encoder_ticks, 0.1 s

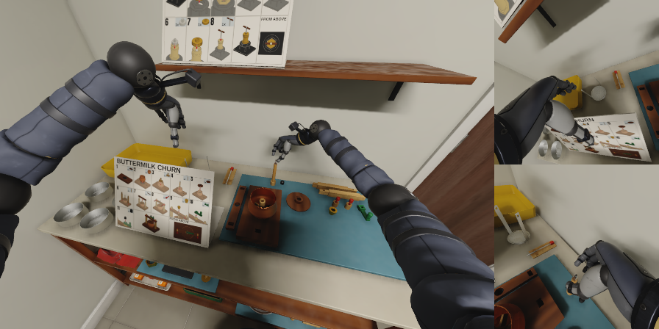R joints 66 35 -47 56 81 -62 6, 722 -241 202, -8 45 -89, 99 17 0, 22, tips 15 21 124, 15 73 125, 7 43 74, -10 40 66, -22 39 60. L joints 93 29 -63 90 60 -98 51, 616 125 404, 0 0 -100, -100 0 0, 96, tips 15 12 123, 21 -106 124, 4 -106 125, -13 -107 122, -28 -104 102. Torso joints 706. Base. Camera 136 -13 649, 77 -12 -63, -15 -99 0
2797,2441,1508,2685,2970,1342,2119,22,15,21,124,15,73,125,7,43,74,-10,40,66,-22,39,60,3105,2380,1334,3071,2735,935,2634,96,15,12,123,21,-106,124,4,-106,125,-13,-107,122,-28,-104,102,706,0,0,2048

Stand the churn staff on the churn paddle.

2806,2431,1514,2652,2976,1343,2101,22,15,21,124,15,73,125,6,43,74,-10,40,66,-21,39,60,3105,2380,1334,3071,2736,935,2634,96,15,12,123,21,-106,124,4,-106,125,-13,-107,122,-28,-104,102,706,0,0,2048
